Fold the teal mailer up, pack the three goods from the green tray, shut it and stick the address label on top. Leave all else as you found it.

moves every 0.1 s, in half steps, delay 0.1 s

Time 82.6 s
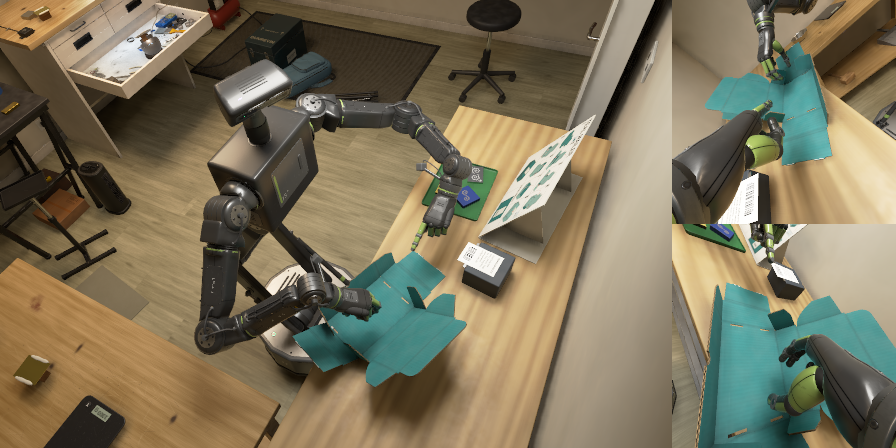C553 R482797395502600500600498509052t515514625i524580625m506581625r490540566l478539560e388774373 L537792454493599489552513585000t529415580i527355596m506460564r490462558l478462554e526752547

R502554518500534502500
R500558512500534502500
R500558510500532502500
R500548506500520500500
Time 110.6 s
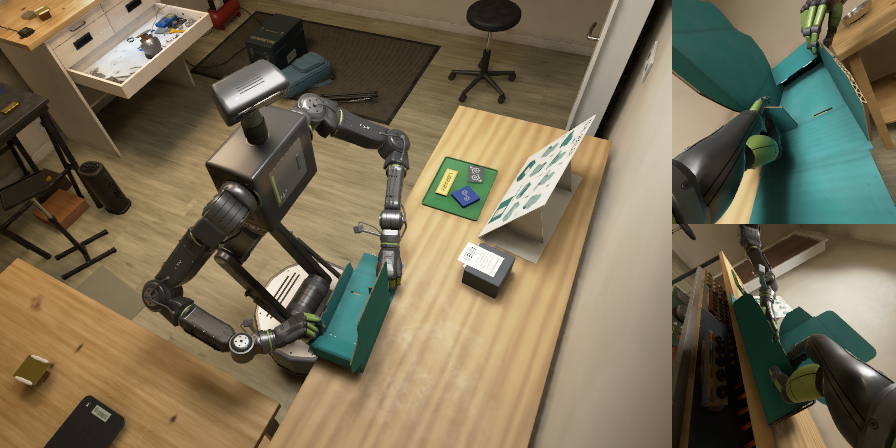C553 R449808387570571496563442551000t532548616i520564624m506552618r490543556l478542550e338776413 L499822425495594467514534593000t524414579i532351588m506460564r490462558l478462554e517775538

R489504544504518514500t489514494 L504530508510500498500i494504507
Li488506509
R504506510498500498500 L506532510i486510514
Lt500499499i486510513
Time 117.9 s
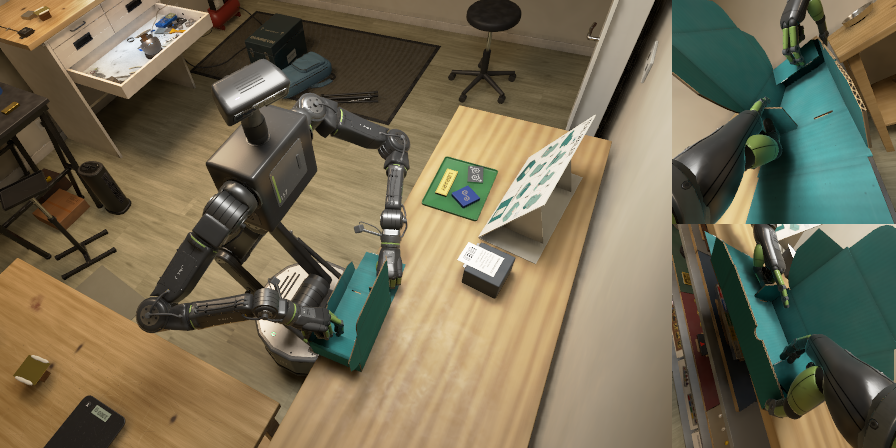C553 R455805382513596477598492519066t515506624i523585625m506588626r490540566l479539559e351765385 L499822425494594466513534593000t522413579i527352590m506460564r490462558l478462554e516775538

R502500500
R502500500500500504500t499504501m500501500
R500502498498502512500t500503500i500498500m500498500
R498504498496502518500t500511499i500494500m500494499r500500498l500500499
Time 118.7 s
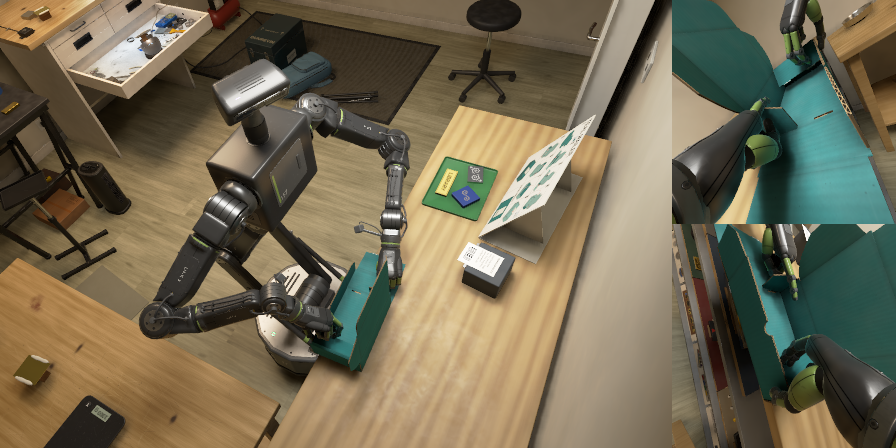C553 R453806382496596471598510517036t516526623i523574625m506579624r490540563l479539557e358759376 L499822425494594466513534593000t522413579i528352590m506460564r490462558l478462554e516775538

R500502498t499501500i500496500m500493500l501500498
Rt499499500i500496500m500494500r500500497l500500498
Ri500498500m500496500l500500498
Rr500501498l500501499
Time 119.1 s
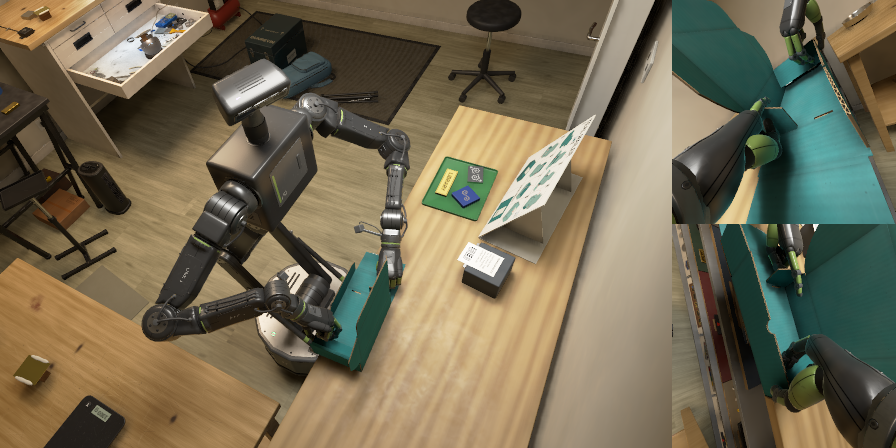C553 R453806382492595471598513517033t516525623i523570625m506575625r491540559l479539554e360758375 L499822425494594466513535593000t522413579i528352590m506460564r490462558l478462554e516775538

Rt499498500i500501500m500498500r499501500
Rt499491501i501508501m500505501r500500502l500500502
Rt499483501i501517501m500512501r500500506l501498503
Rt500482501i500518501m500515501l500499505
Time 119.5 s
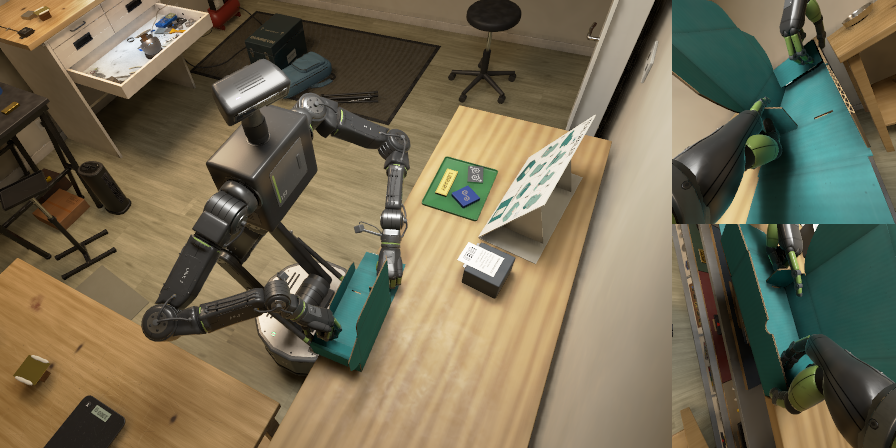C553 R452806382492595471598513517047t515516624i524578626m507579625r490540561l479539555e360758375 L499822425494594466513535593000t522413579i528352590m506460564r490462558l478462554e516775538

Ri500512500m500513500r500500504
Rt500494500m499508499l500500503
Rm499505499r500500501
hold
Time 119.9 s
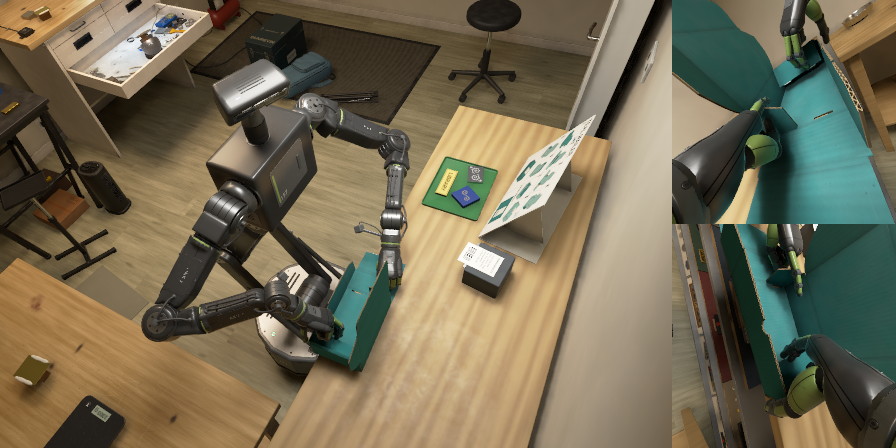C553 R452807382492595471598513517071t515504625i524589626m506592625r490540565l479539559e360758375 L499822425494594466513534593000t522413579i528352590m506460564r490462558l478462554e516775538

Rm500501500
Rm500499501
Rm500498501
R500500498500498500500
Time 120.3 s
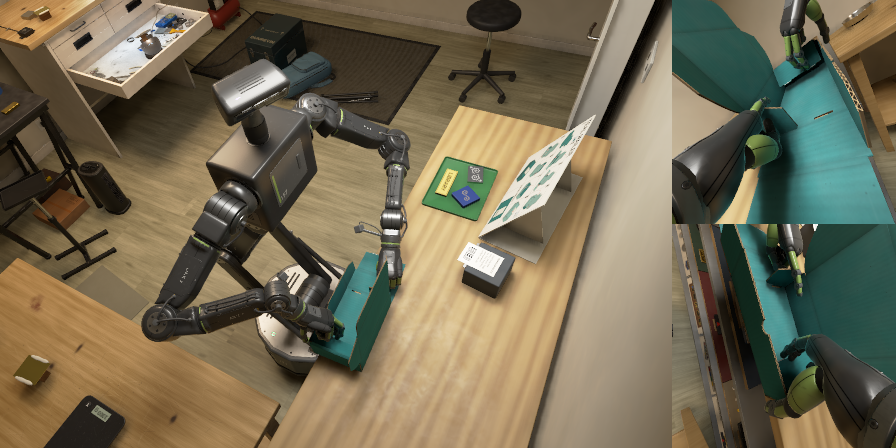C553 R452806382492595471598513517073t515504625i524590626m506593625r490540566l479539560e360758375 L499822425494594466513534593000t522413579i528352590m506460564r490462558l478462554e516775538

R498500498500496498500m500497500
R498502498500496498500
R498502498498496498500m500496500
R498500498498496498500m500496500
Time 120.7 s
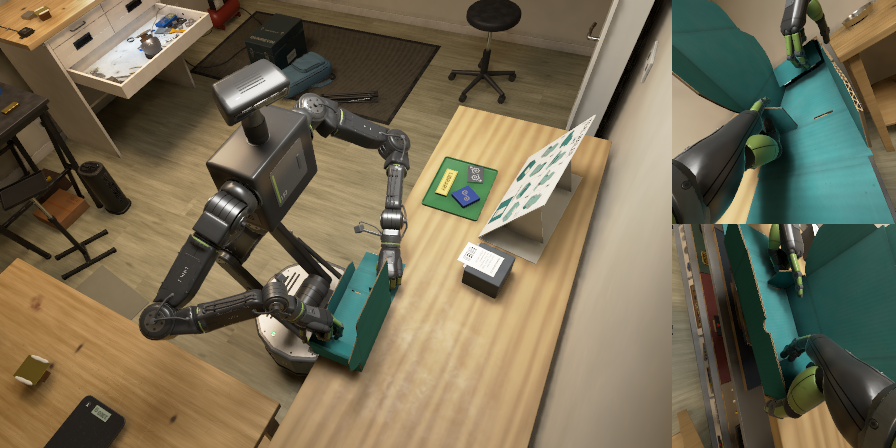C553 R452807381495595470597511520072t515504625i524590626m506592625r490540566l479539560e358757376 L499822425494594466513535593000t522413579i528352590m506460564r490462558l478462554e516775538

R498500498500496498500
R498502498500496498500
R498502498m500497500
R500500498
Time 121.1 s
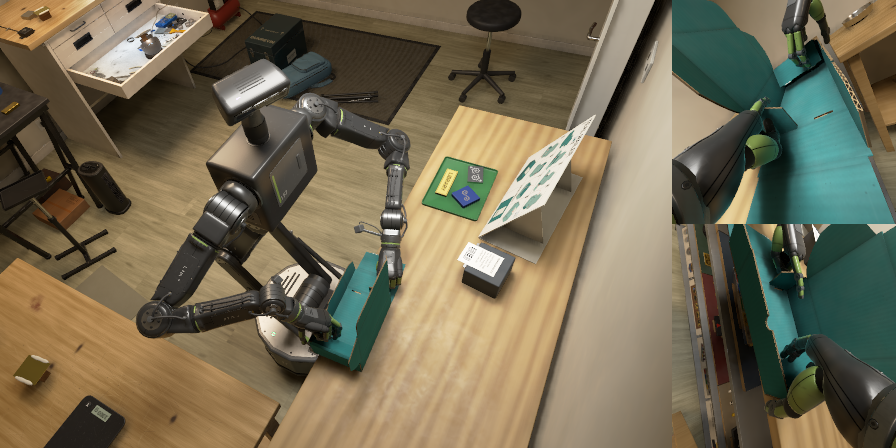C553 R451807381497595470597510522071t515504625i524590626m506590625r490540566l479539560e356758377 L499822425494594466513535593000t522413579i528352590m506460564r490462558l478462554e516775538

R502500498500500500500
Rm499497500
hold
R502500500504502498500
R506500498512506492500
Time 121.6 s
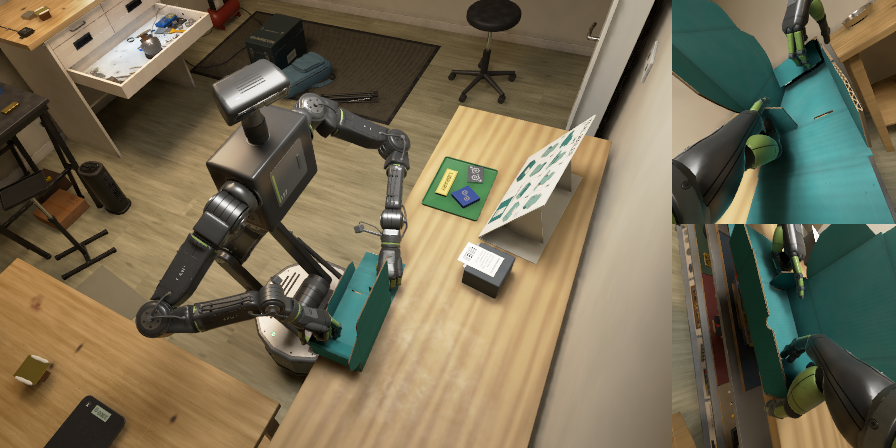C553 R451807381498595470597509523071t515504625i524590626m506589625r490540566l479539560e355758378 L499822425494594466513534593000t522413579i528352590m506460564r490462558l478462554e516775538

R508498494518512486500
R510498494520512484500
R510498494522512484500
R510498494522512486500
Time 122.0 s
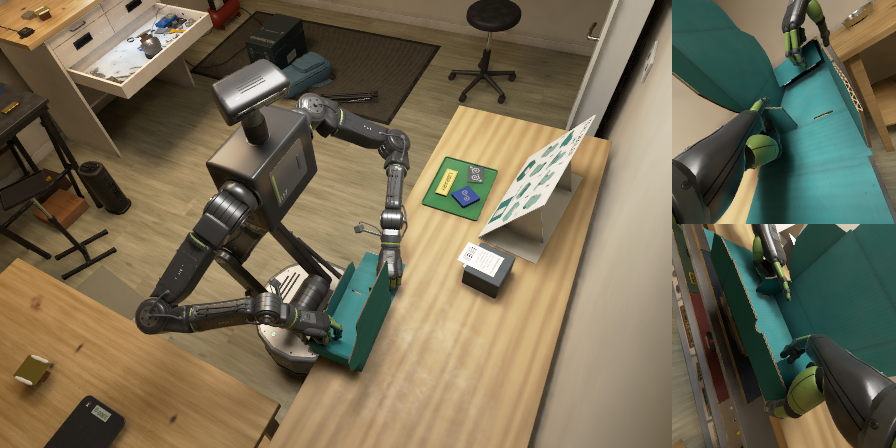C553 R453807380508599486599494514070t515504625i524590626m506588625r490540566l479539560e351763384 L499822425494594466513534593000t522413579i528352590m506460564r490462558l478462554e516775538

R510498494520512486500m500501501
R510498494520512484500
R508498496516510488500m500501500
Rm500501500
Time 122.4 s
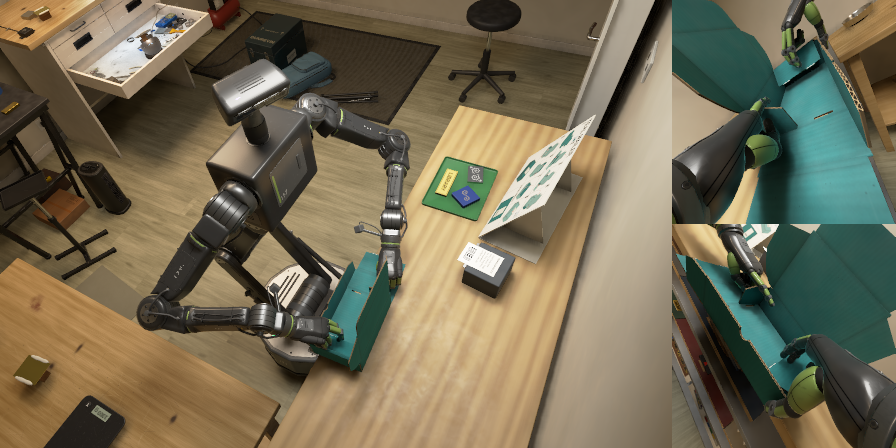C553 R455806380518598499598482504071t515504625i524590626m506589626r490540566l479539560e349768388 L499822425494594466513534593000t522413579i528352590m506460564r490462558l478462554e516775538

hold
R504500500500500500500m500501500
hold
Rt502511500
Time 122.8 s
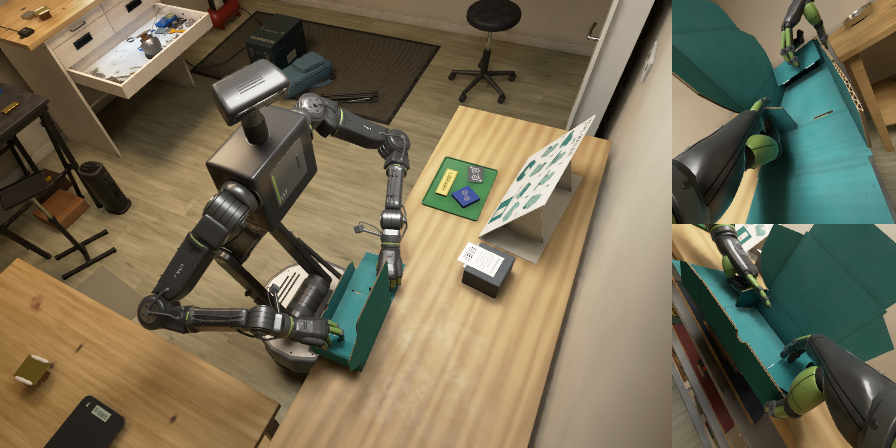C553 R455806380518598499598482504072t515503624i524590626m506590626r490540566l479539560e349768388 L499822425494594466513534593000t522413579i528352590m506460564r490462558l478462554e516775538

Rt502514500
hold
Rt500507500m499499500
Rt499503500m499498500
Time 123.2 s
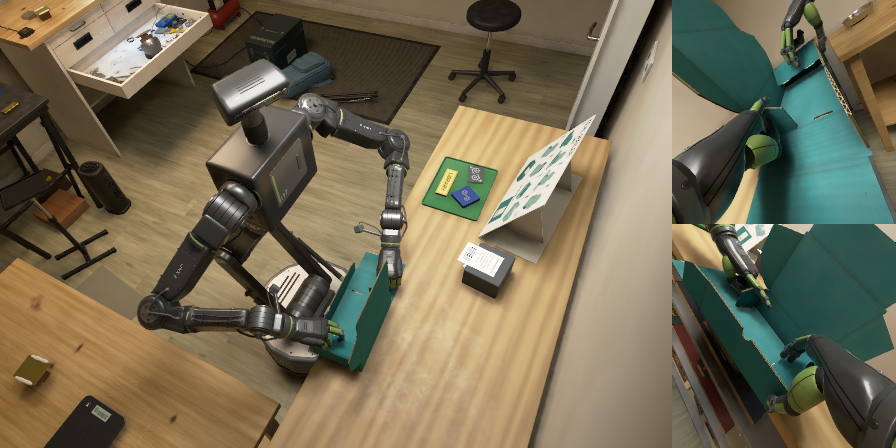C553 R455806380518598499598482504063t516512625i524590626m506590626r490540566l479539560e349768389 L499822425494594466513534593000t522413579i528352590m506460564r490462558l478462554e516775538

hold
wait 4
R504502500
R504506500
R504510500
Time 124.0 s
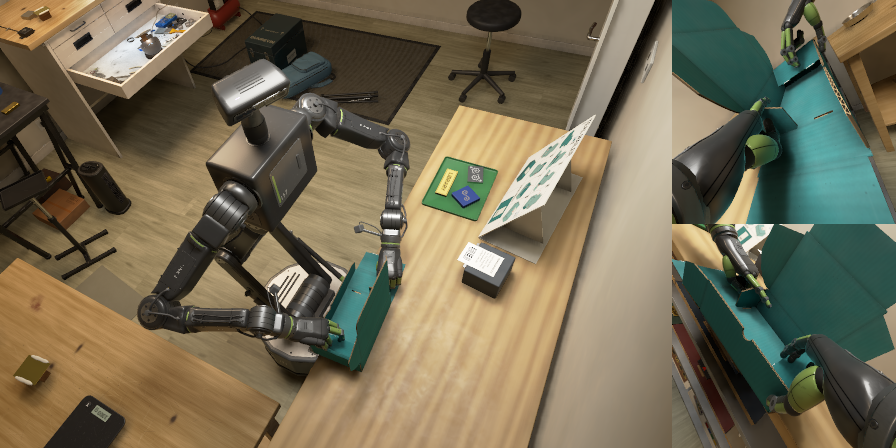C553 R455807380519598499598482504064t516511625i524590626m506590626r490540566l479539560e349768389 L499822425494594466513534593000t522413579i528352590m506460564r490462558l478462554e516775538

R502512500
R502512498 L504532508512500498500
R504512498
R504514498
